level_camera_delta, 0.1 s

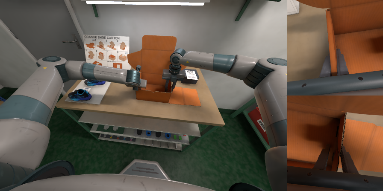R 183 508 492, 0 100 0, 99 0 -13, 32. L -35 522 539, 8 82 57, 99 0 -14, 9. Base. Head 6 49. Camera 547, 0 75 66, 100 0 0

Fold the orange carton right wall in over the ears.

R502437500500500500500 L499510504503499500491 B500500500
